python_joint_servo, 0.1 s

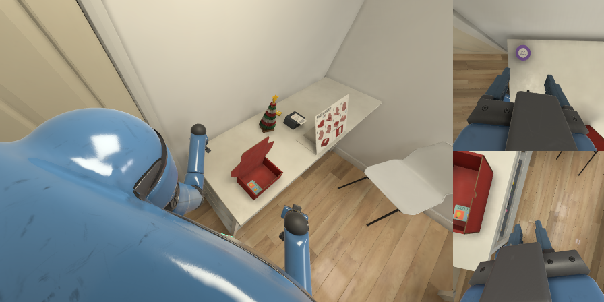R joints -29 -13 118 -18 -78 19, 438 -92 159, 54 -5 -84, 13 -98 14, 30. L joints 36 13 94 -9 -86 27, 468 544 162, 19 33 -92, 90 -44 3, 74. Torso joints 845. Base. Camera 89 44 912, 48 36 -80, 60 -80 0
right.servo_j([-0.513, -0.220, 2.065, -0.315, -1.368, 0.329])
right.gripper.move(0.030)
left.servo_j([0.634, 0.219, 1.643, -0.155, -1.504, 0.470])
left.gripper.move(0.074)
torso.move(0.845)
base.move(0.000, 0.000, 0.000)

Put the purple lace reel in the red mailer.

right.servo_j([-0.513, -0.219, 2.062, -0.315, -1.368, 0.329])
left.servo_j([0.692, 0.300, 1.387, -0.137, -1.347, 0.426])
